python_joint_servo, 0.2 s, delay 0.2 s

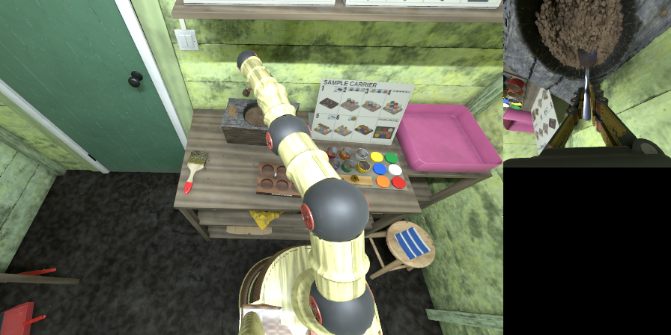R joints -17 43 51 10 -31 71 83, 859 110 979, 25 -44 -86, 84 55 -3, 10. Torso joints 241. Base. Head 2 60. Camera 49 196 1716, 50 1 -87, 3 -100 0
arm.servo_j([-0.296, 0.749, 0.882, 0.176, -0.549, 1.245, 1.440])
arm.gripper.move(0.010)
torso.move(0.241)
base.move(0.000, 0.000, 0.000)
head.move(0.031, 1.040)

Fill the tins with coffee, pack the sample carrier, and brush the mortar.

arm.servo_j([-0.259, 0.772, 0.828, 0.191, -0.376, 1.259, 1.339])
arm.gripper.move(0.000)
